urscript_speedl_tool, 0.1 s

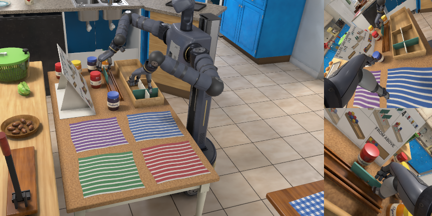R -319 971 2022, -3 100 -2, -90 -3 -44, 25, tips 15 27 124, 21 66 125, 4 67 126, -13 67 122, -28 69 109. L -54 822 1546, 0 100 0, 70 0 -71, 96, tips 15 12 123, 21 -106 124, 4 -106 125, -13 -107 122, -28 -104 102. Base. Camera 1035, 3 52 85, 100 -5 0

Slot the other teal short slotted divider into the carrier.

speedl(in_tool([0.000, 0.000, 0.000, 0.00, 0.00, 0.00]), a=5) # right
rq_move(208) # right
set_thumb([0.000, 0.039, 0.000]) # right
set_index([0.000, -0.049, 0.000]) # right
set_middle([0.000, -0.040, 0.000]) # right
set_ring([0.002, -0.047, -0.001]) # right
set_little([0.000, -0.040, 0.000]) # right
speedl(in_tool([0.000, 0.000, 0.000, 0.00, 0.00, 0.00]), a=5) # left
rq_move(0) # left
set_thumb([0.000, 0.000, 0.000]) # left
set_index([0.000, 0.000, 0.000]) # left
set_middle([0.000, 0.000, 0.000]) # left
set_ring([0.000, 0.000, 0.000]) # left
set_little([0.000, 0.000, 0.000]) # left
set_base([0.000, 0.000, 0.00])
